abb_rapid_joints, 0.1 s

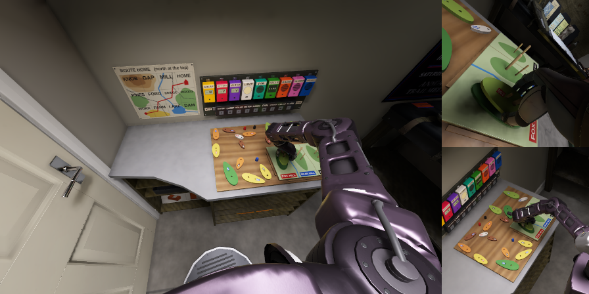R joints 77 48 -123 60 73 -72 136, 468 -472 70, 0 0 -100, -35 -94 0, 44, tips 13 12 104, 18 68 105, 3 68 105, -10 66 102, -23 64 91. Torso joints 788. Base. Head -17 50. Camera 125 -26 685, 61 -19 -77, -29 -96 0
MoveAbsJ [77.2,48.1,-123.2,59.6,72.7,-72.2,135.6], vmax, fine, tool0;
g_MoveTo 43.9;
Set_thumb [12.8,11.8,104.2];
Set_index [17.5,68.5,105.0];
Set_middle [3.4,68.1,105.2];
Set_ring [-10.1,65.9,102.1];
Set_little [-22.9,64.4,91.3];
Set_torso [788.4];
Set_base [0.0,0.0,0.0];
Set_head [-17.0,49.9];

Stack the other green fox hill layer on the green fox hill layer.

MoveAbsJ [74.9,46.7,-122.6,56.7,72.9,-70.6,135.2], vmax, fine, tool0;
g_MoveTo 29.1;
Set_thumb [13.3,30.4,100.6];
Set_index [17.8,59.2,104.2];
Set_middle [3.9,60.9,104.2];
Set_ring [-9.8,63.4,101.8];
Set_little [-22.8,65.1,91.3];
